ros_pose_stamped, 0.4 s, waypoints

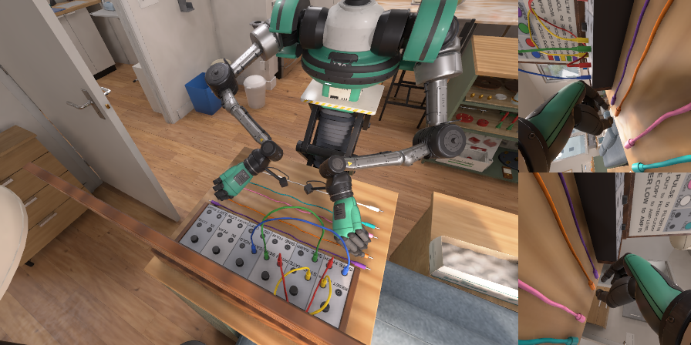R 537 -228 35, 4 -74 -67, 100 -2 7, 7, tips 15 31 124, 16 63 125, 6 44 75, -10 40 66, -22 39 60. L 539 214 35, 6 74 -67, -100 2 -7, 7, tips 15 -31 124, 15 -63 126, 6 -43 74, -10 -40 66, -22 -39 59. Base. Camera 877 145 635, -57 -37 -73, -46 88 -8
right_pose: {position: {x: 0.5368, y: -0.2279, z: 0.0349}, orientation: {x: 0.663, y: 0.629, z: -0.265, w: 0.307}}
right_gripper: {position: 0.0073}
right_thumb: {thumb_x: 0.0150, thumb_y: 0.0310, thumb_z: 0.1243}
right_index: {index_x: 0.0155, index_y: 0.0629, index_z: 0.1254}
right_middle: {middle_x: 0.0061, middle_y: 0.0437, middle_z: 0.0745}
right_ring: {ring_x: -0.0098, ring_y: 0.0402, ring_z: 0.0663}
right_little: {little_x: -0.0216, little_y: 0.0392, little_z: 0.0599}
left_pose: {position: {x: 0.5393, y: 0.2137, z: 0.0349}, orientation: {x: -0.650, y: 0.644, z: 0.259, w: 0.310}}
left_gripper: {position: 0.0068}
left_thumb: {thumb_x: 0.0150, thumb_y: -0.0311, thumb_z: 0.1241}
left_index: {index_x: 0.0154, index_y: -0.0628, index_z: 0.1255}
left_middle: {middle_x: 0.0065, middle_y: -0.0430, middle_z: 0.0740}
left_ring: {ring_x: -0.0095, ring_y: -0.0398, ring_z: 0.0663}
left_little: {little_x: -0.0216, little_y: -0.0394, little_z: 0.0593}
base: {forward: 0.0000, left: 0.0000, turn_left: 0.000}

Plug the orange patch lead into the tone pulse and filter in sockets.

right_pose: {position: {x: 0.5364, y: -0.2288, z: 0.0086}, orientation: {x: 0.655, y: 0.626, z: -0.277, w: 0.321}}
right_gripper: {position: 0.0074}
right_thumb: {thumb_x: 0.0151, thumb_y: 0.0299, thumb_z: 0.1249}
right_index: {index_x: 0.0153, index_y: 0.0627, index_z: 0.1262}
right_middle: {middle_x: 0.0057, middle_y: 0.0439, middle_z: 0.0740}
right_ring: {ring_x: -0.0100, ring_y: 0.0398, ring_z: 0.0661}
right_little: {little_x: -0.0214, little_y: 0.0392, little_z: 0.0600}
left_pose: {position: {x: 0.5397, y: 0.2142, z: 0.0083}, orientation: {x: -0.644, y: 0.640, z: 0.265, w: 0.326}}
left_gripper: {position: 0.0074}
left_thumb: {thumb_x: 0.0145, thumb_y: -0.0312, thumb_z: 0.1243}
left_index: {index_x: 0.0148, index_y: -0.0622, index_z: 0.1255}
left_middle: {middle_x: 0.0065, middle_y: -0.0430, middle_z: 0.0742}
left_ring: {ring_x: -0.0095, ring_y: -0.0398, ring_z: 0.0664}
left_little: {little_x: -0.0213, little_y: -0.0395, little_z: 0.0589}
base: {forward: 0.0000, left: -0.0002, turn_left: -0.001}
